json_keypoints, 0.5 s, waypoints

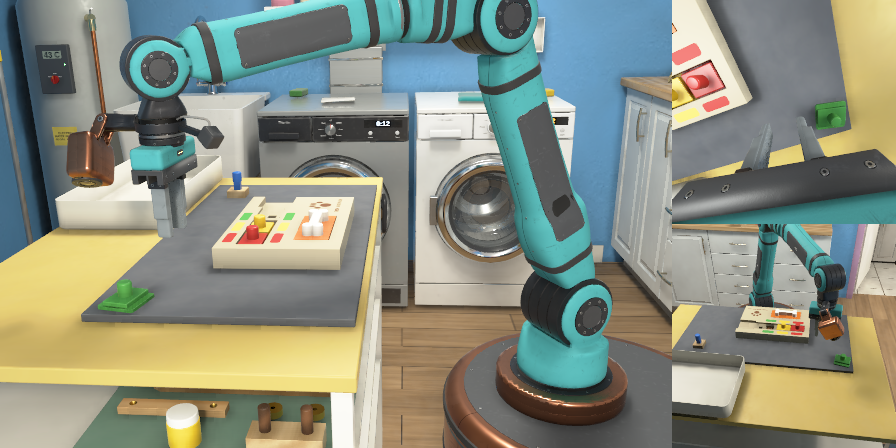R 737 343 101, 0 0 -100, 16 99 -1, 34. Camera 434 1238 385, 7 -95 -30, -100 -6 -3
{"arm": {"points": [737.1, 343.9, 220.7, 732.4, 316.6, 100.9, 740.8, 370.1, 100.6]}}

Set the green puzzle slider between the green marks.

{"arm": {"points": [786.6, 423.3, 194.1, 781.0, 396.3, 74.2, 792.2, 449.3, 73.9]}}
